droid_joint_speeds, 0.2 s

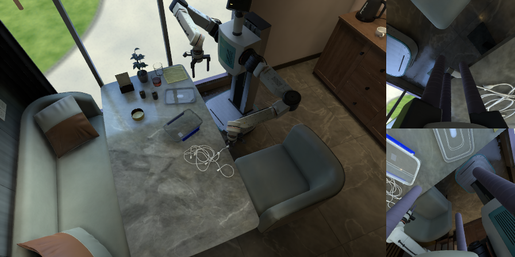R joints 133 15 81 101 98 104 -131, 427 79 1088, 0 0 -100, 0 -100 0, 116. L joints 121 95 47 108 -68 -95 1, 456 547 751, 0 0 -100, 67 74 0, 35. Torso joints 637. Camera 1035 1133 2218, -25 -49 -84, -86 51 -5

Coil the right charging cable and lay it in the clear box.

[0.00, 0.00, 0.00, 0.00, 0.00, 0.00, 0.00, 0.00, -0.06, -0.06, -0.11, -0.05, -0.11, 0.23, -0.08, 0.70, 0.000]
